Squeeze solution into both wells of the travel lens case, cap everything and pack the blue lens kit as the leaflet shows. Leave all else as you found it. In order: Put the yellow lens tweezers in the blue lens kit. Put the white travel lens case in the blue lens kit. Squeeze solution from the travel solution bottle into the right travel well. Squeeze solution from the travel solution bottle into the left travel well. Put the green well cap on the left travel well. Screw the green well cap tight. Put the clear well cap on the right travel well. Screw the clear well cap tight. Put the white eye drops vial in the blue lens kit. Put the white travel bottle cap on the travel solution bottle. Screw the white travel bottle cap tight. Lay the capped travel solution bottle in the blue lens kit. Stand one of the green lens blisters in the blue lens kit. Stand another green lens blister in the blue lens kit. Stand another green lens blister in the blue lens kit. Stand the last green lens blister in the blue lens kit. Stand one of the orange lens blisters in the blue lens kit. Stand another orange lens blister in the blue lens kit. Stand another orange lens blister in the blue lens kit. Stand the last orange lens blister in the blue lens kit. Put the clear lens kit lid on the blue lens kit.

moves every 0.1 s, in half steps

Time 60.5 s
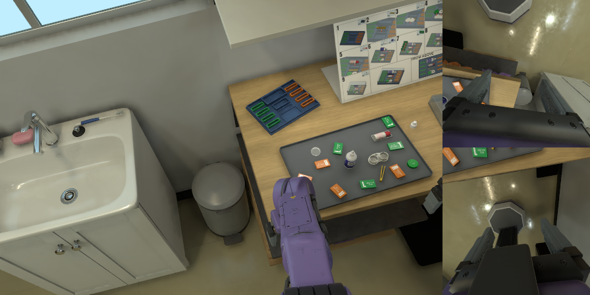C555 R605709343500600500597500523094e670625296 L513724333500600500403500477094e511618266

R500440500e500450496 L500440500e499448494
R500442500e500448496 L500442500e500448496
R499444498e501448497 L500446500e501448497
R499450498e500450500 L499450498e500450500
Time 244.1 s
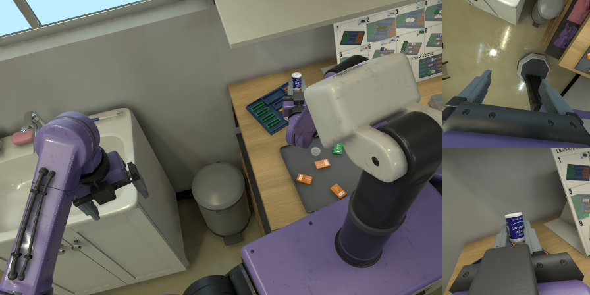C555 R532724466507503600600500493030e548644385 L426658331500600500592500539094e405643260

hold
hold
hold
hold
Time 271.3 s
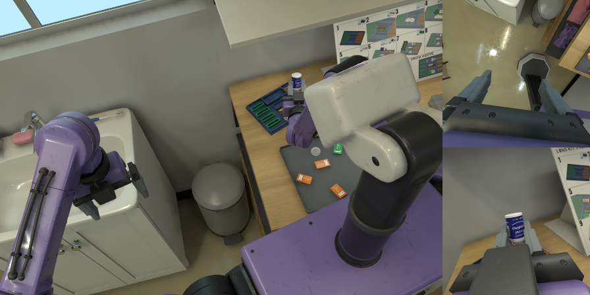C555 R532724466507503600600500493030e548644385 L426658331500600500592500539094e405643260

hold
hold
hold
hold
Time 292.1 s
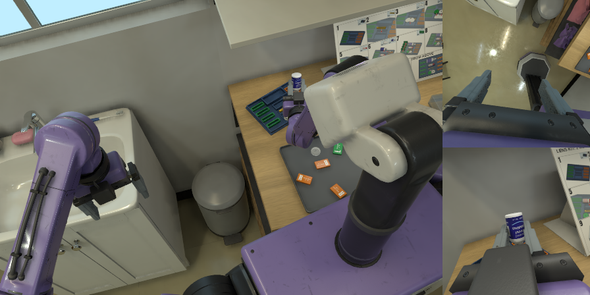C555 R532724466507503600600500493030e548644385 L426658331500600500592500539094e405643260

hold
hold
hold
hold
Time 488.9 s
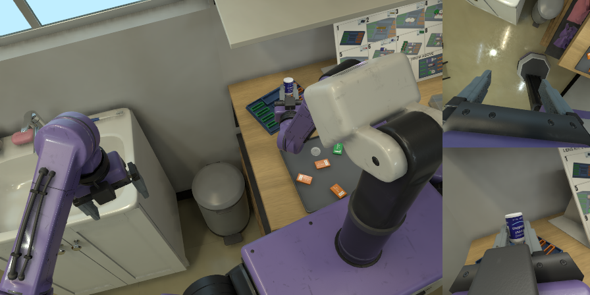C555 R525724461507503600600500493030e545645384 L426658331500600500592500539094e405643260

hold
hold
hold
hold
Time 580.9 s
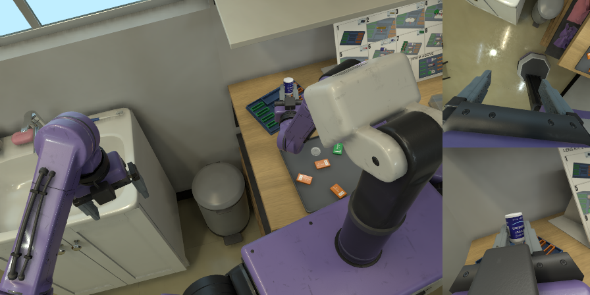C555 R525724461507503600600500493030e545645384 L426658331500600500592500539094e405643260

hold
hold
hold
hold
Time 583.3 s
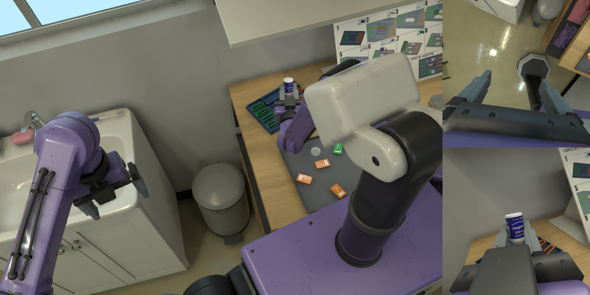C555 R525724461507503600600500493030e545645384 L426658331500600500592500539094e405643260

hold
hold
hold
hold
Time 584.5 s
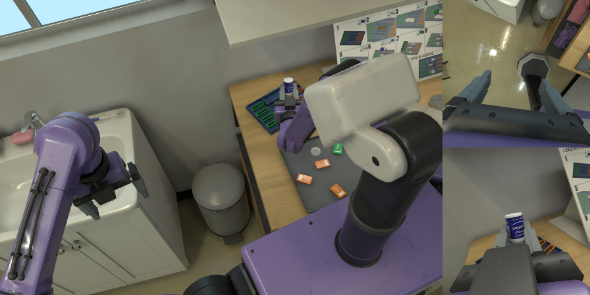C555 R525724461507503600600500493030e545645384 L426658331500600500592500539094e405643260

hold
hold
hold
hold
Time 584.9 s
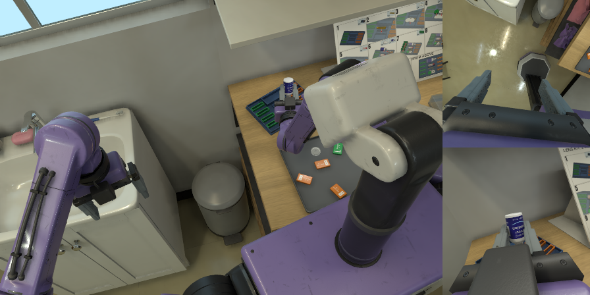C555 R525724461507503600600500493030e545645384 L426658331500600500592500539094e405643260

hold
hold
hold
hold
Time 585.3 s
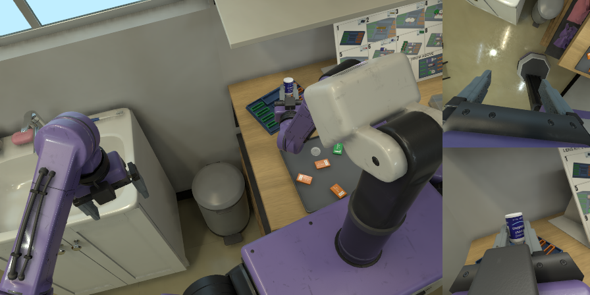C555 R525724461507503600600500493030e545645384 L426658331500600500592500539094e405643260

hold
hold
hold
hold
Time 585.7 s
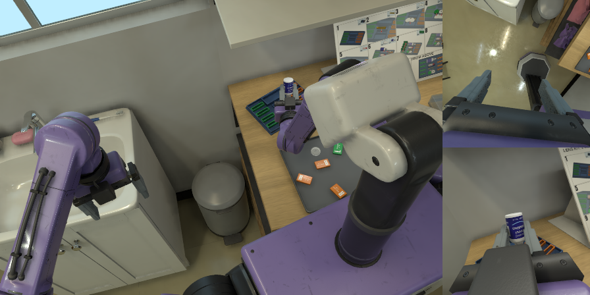C555 R525724461507503600600500493030e545645384 L426658331500600500592500539094e405643260

hold
hold
hold
hold
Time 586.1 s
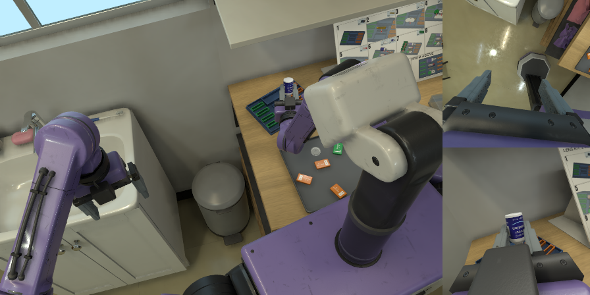C555 R525724461507503600600500493030e545645384 L426658331500600500592500539094e405643260

hold
hold
hold
hold
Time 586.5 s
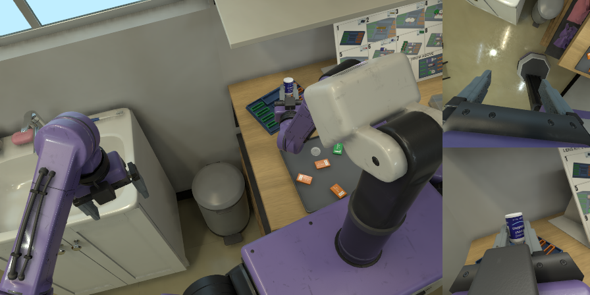C555 R525724461507503600600500493030e545645384 L426658331500600500592500539094e405643260

hold
hold
hold
hold
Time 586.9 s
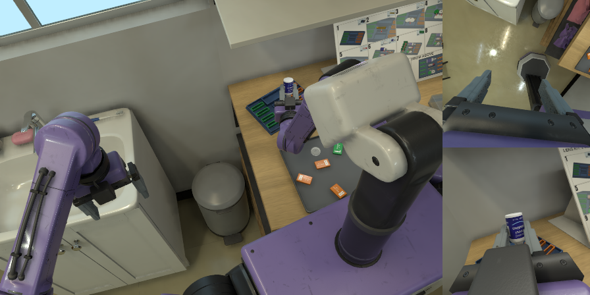C555 R525724461507503600600500493030e545645384 L426658331500600500592500539094e405643260

hold
hold
hold
hold
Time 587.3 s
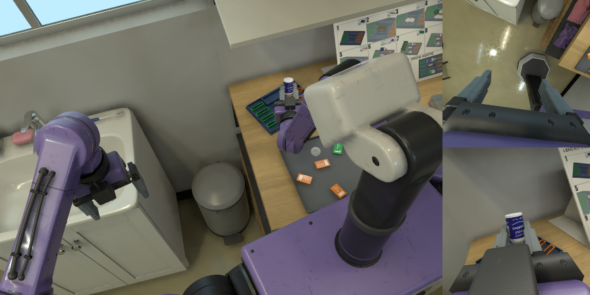C555 R525724461507503600600500493030e545645384 L426658331500600500592500539094e405643260

hold
hold
hold
hold
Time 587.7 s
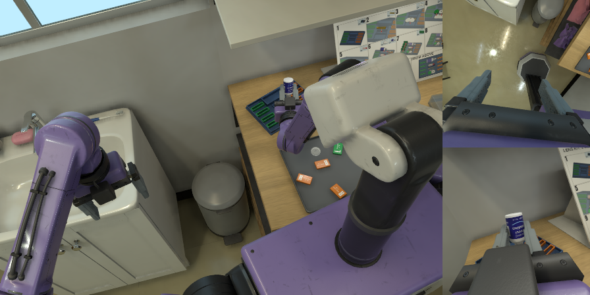C555 R525724461507503600600500493030e545645384 L426658331500600500592500539094e405643260

hold
hold
hold
hold
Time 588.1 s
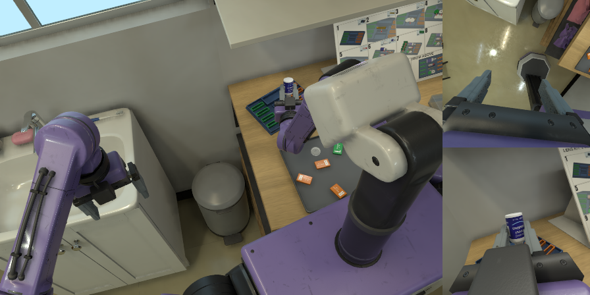C555 R525724461507503600600500493030e545645384 L426658331500600500592500539094e405643260

hold
hold
hold
hold
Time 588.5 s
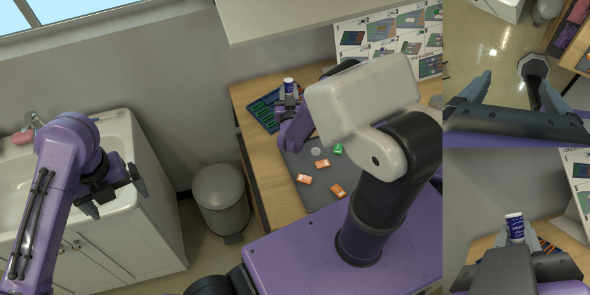C555 R525724461507503600600500493030e545645384 L426658331500600500592500539094e405643260

hold
hold
hold
hold
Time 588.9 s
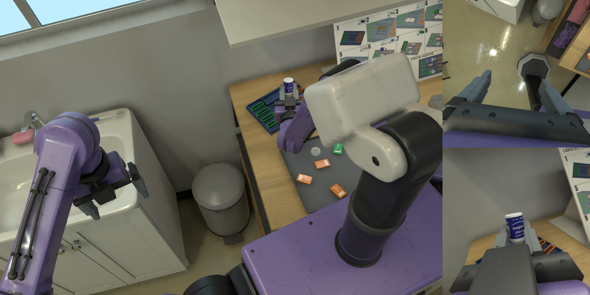C555 R525724461507503600600500493030e545645384 L426658331500600500592500539094e405643260

hold
hold
hold
hold
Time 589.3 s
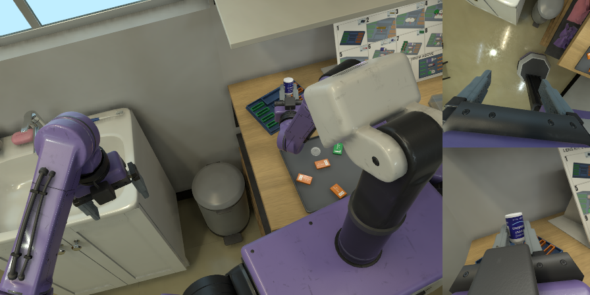C555 R525724461507503600600500493030e545645384 L426658331500600500592500539094e405643260

hold
hold
hold
hold
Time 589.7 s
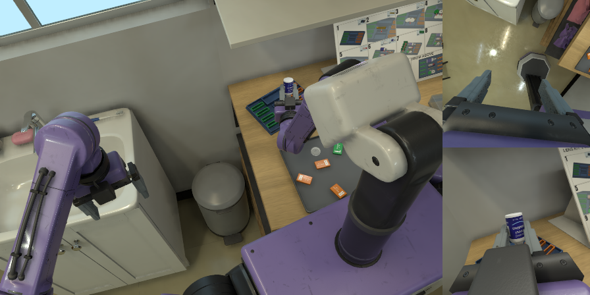C555 R525724461507503600600500493030e545645384 L426658331500600500592500539094e405643260

hold
hold
hold
hold
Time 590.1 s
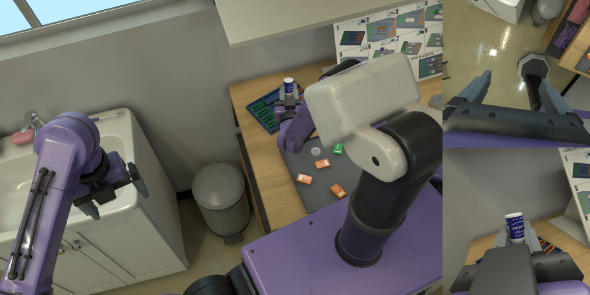C555 R525724461507503600600500493030e545645384 L426658331500600500592500539094e405643260

hold
hold
hold
hold
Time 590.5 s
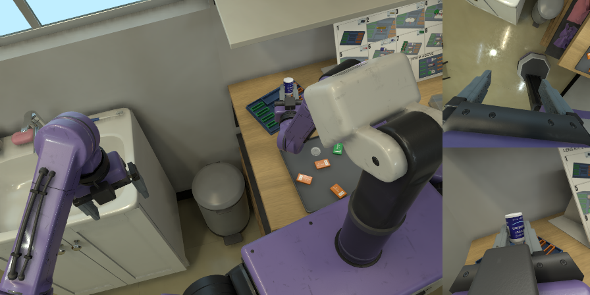C555 R525724461507503600600500493030e545645384 L426658331500600500592500539094e405643260

hold
hold
hold
hold
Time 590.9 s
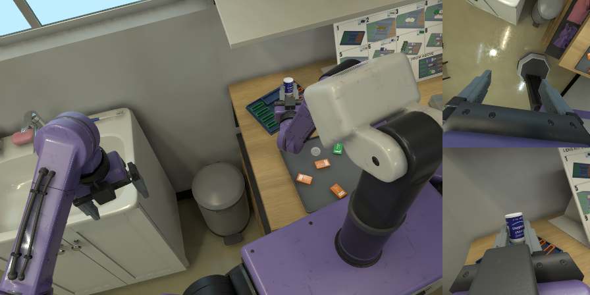C555 R525724461507503600600500493030e545645384 L426658331500600500592500539094e405643260

hold
hold
hold
hold
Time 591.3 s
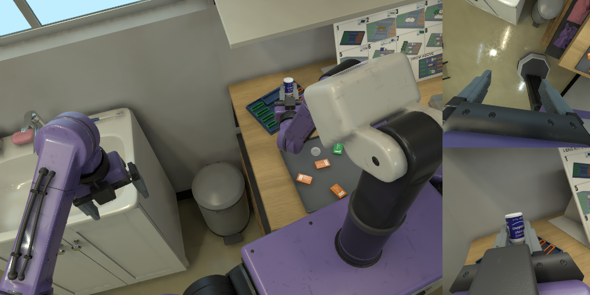C555 R525724461507503600600500493030e545645384 L426658331500600500592500539094e405643260

hold
hold
hold
hold
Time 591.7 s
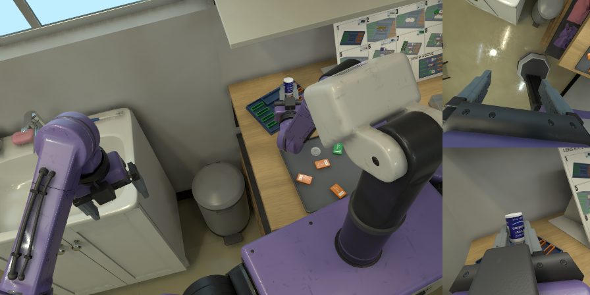C555 R525724461507503600600500493030e545645384 L426658331500600500592500539094e405643260

hold
hold
hold
hold
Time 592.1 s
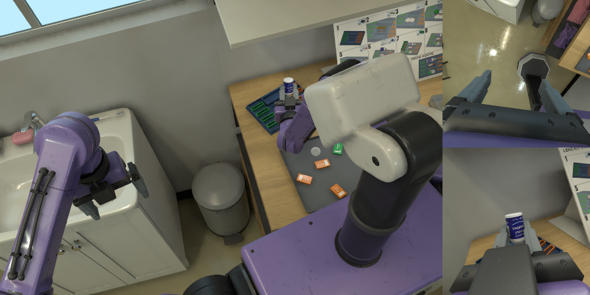C555 R525724461507503600600500493030e545645384 L426658331500600500592500539094e405643260

hold
hold
hold
hold
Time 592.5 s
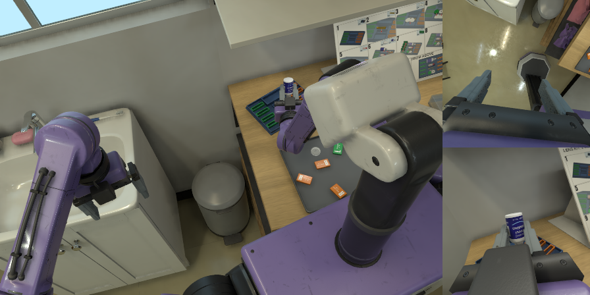C555 R525724461507503600600500493030e545645384 L426658331500600500592500539094e405643260

hold
hold
hold
hold
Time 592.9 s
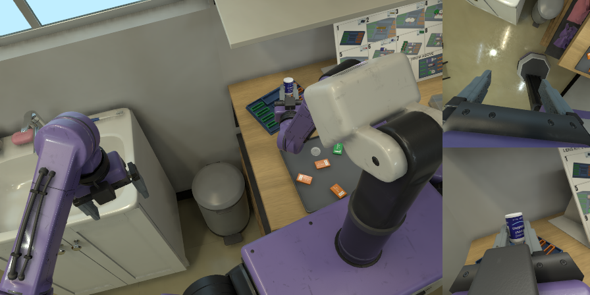C555 R525724461507503600600500493030e545645384 L426658331500600500592500539094e405643260

hold
hold
hold
hold
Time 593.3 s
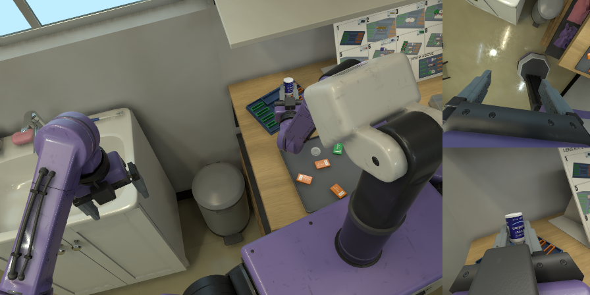C555 R525724461507503600600500493030e545645384 L426658331500600500592500539094e405643260

hold
hold
hold
hold
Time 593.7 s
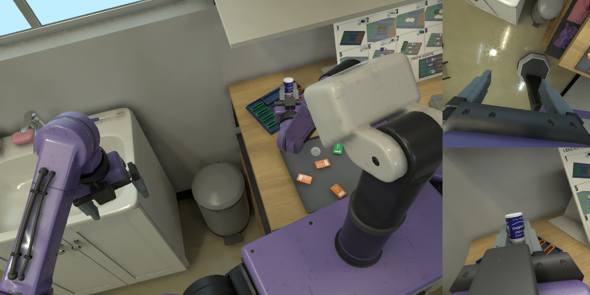C555 R525724461507503600600500493030e545645384 L426658331500600500592500539094e405643260

hold
hold
hold
hold
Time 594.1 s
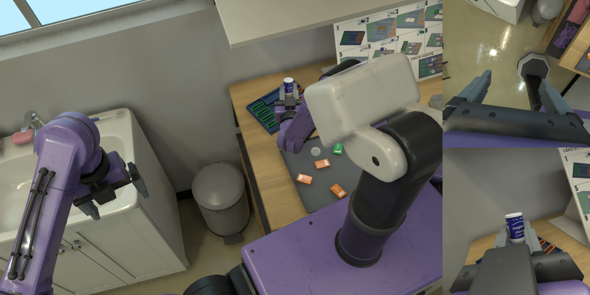C555 R525724461507503600600500493030e545645384 L426658331500600500592500539094e405643260

hold
hold
hold
hold
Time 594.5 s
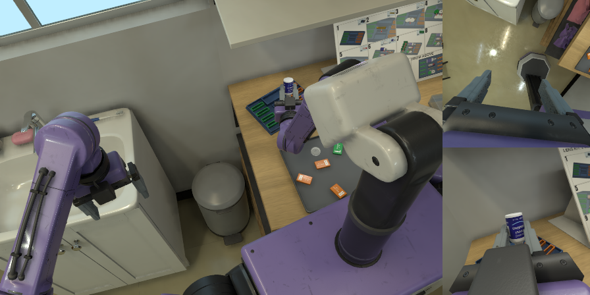C555 R525724461507503600600500493030e545645384 L426658331500600500592500539094e405643260

hold
hold
hold
hold
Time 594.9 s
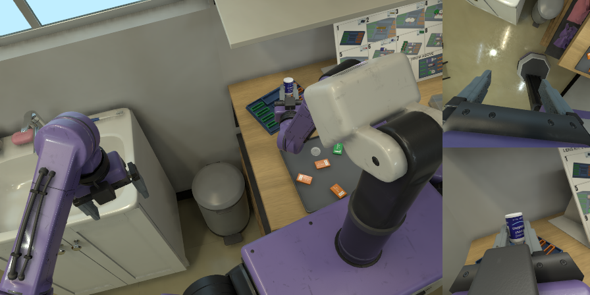C555 R525724461507503600600500493030e545645384 L426658331500600500592500539094e405643260

hold
hold
hold
hold
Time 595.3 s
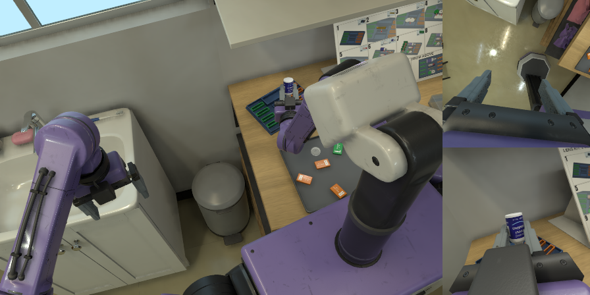C555 R525724461507503600600500493030e545645384 L426658331500600500592500539094e405643260

hold
hold
hold
hold
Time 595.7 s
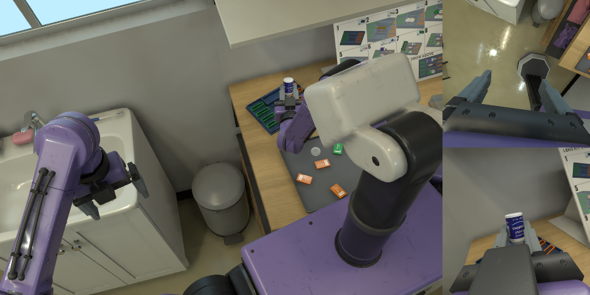C555 R525724461507503600600500493030e545645384 L426658331500600500592500539094e405643260

hold
hold
hold
hold
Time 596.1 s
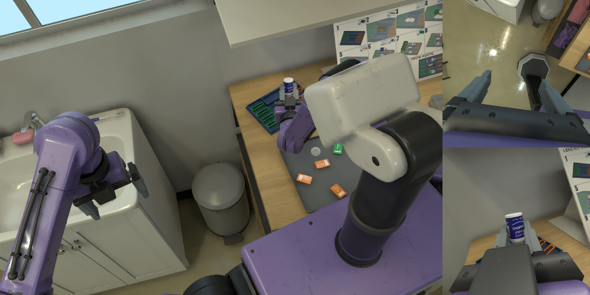C555 R525724461507503600600500493030e545645384 L426658331500600500592500539094e405643260

hold
hold
hold
hold
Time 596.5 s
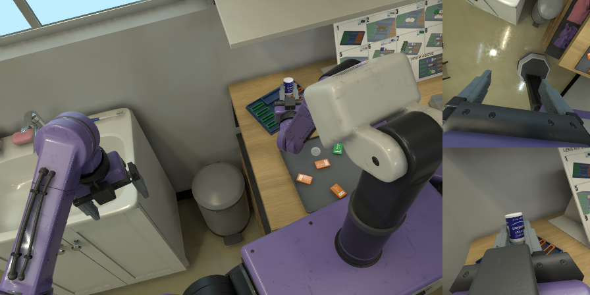C555 R525724461507503600600500493030e545645384 L426658331500600500592500539094e405643260

hold
hold
hold
hold
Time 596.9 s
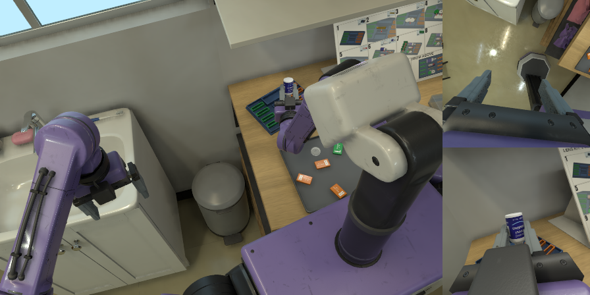C555 R525724461507503600600500493030e545645384 L426658331500600500592500539094e405643260

hold
hold
hold
hold
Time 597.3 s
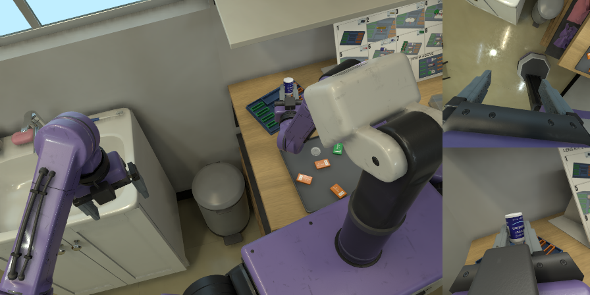C555 R525724461507503600600500493030e545645384 L426658331500600500592500539094e405643260

hold
hold
hold
hold
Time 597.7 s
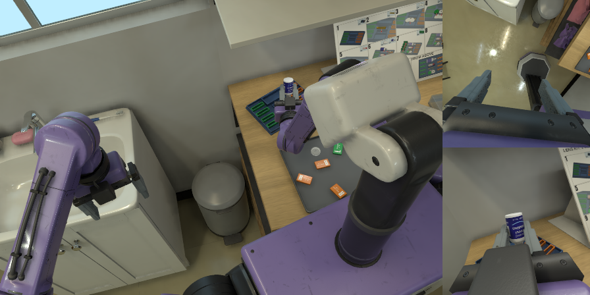C555 R525724461507503600600500493030e545645384 L426658331500600500592500539094e405643260

hold
hold
hold
hold
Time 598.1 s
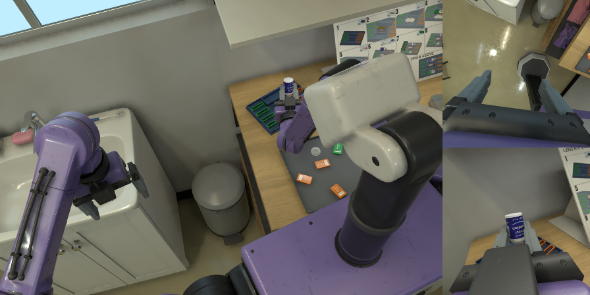C555 R525724461507503600600500493030e545645384 L426658331500600500592500539094e405643260

hold
hold
hold
hold
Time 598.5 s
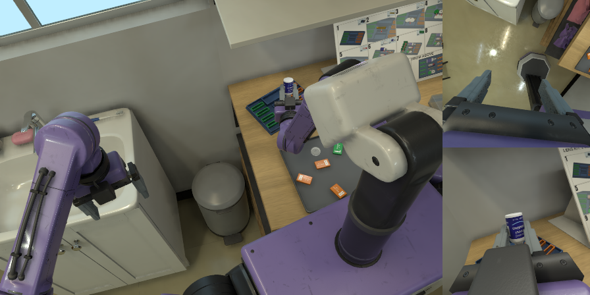C555 R525724461507503600600500493030e545645384 L426658331500600500592500539094e405643260

hold
hold
hold
hold
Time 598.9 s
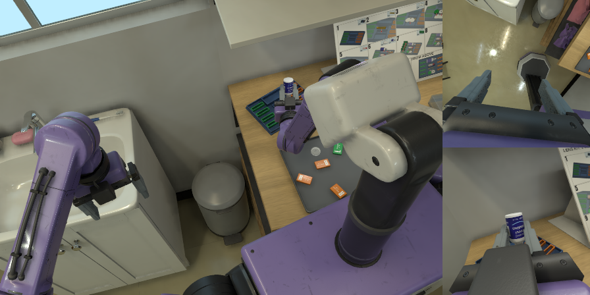C555 R525724461507503600600500493030e545645384 L426658331500600500592500539094e405643260

hold
hold
hold
hold
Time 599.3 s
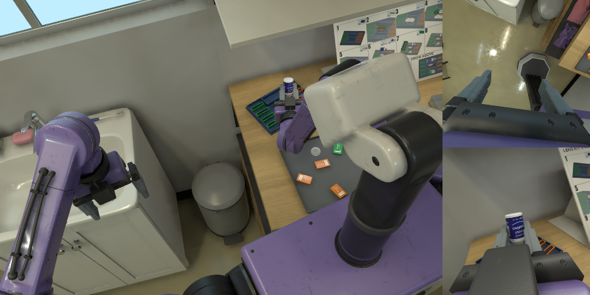C555 R525724461507503600600500493030e545645384 L426658331500600500592500539094e405643260

hold
hold
hold
hold
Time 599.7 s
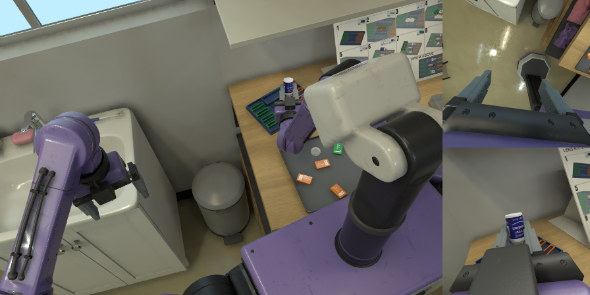C555 R525724461507503600600500493030e545645384 L426658331500600500592500539094e405643260

hold
hold
hold
hold
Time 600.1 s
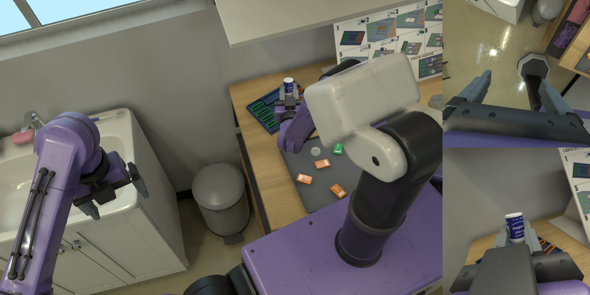C555 R525724461507503600600500493030e545645384 L426658331500600500592500539094e405643260

hold
hold
hold
hold
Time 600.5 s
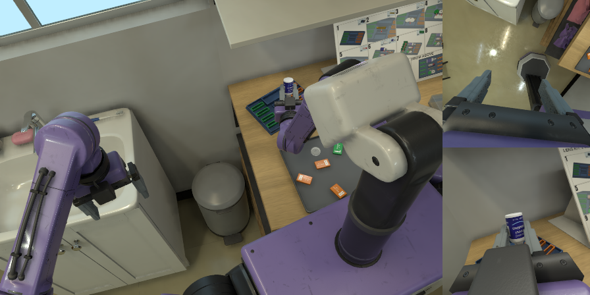C555 R525724461507503600600500493030e545645384 L426658331500600500592500539094e405643260

hold
hold
hold
hold
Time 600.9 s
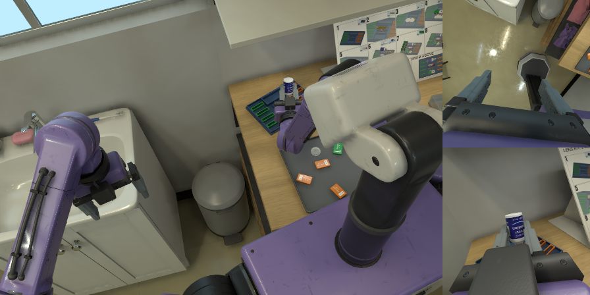C555 R525724461507503600600500493030e545645384 L426658331500600500592500539094e405643260

hold
hold
hold
hold
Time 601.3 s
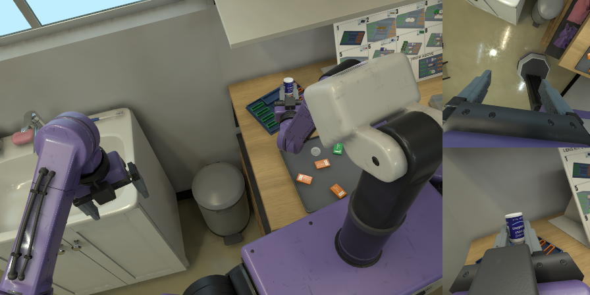C555 R525724461507503600600500493030e545645384 L426658331500600500592500539094e405643260

hold
hold
hold
hold
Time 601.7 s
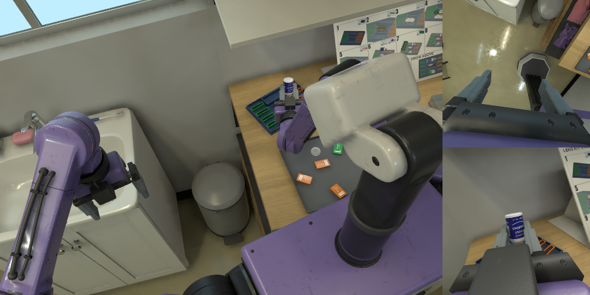C555 R525724461507503600600500493030e545645384 L426658331500600500592500539094e405643260

hold
hold
hold
hold
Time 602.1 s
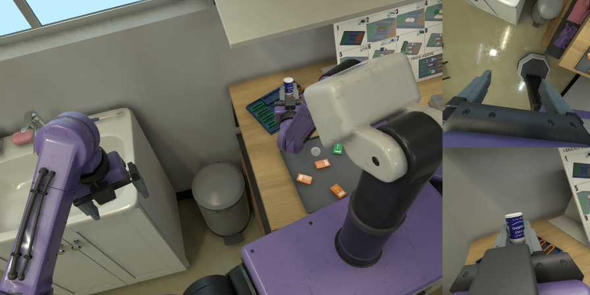C555 R525724461507503600600500493030e545645384 L426658331500600500592500539094e405643260

hold
hold
hold
hold
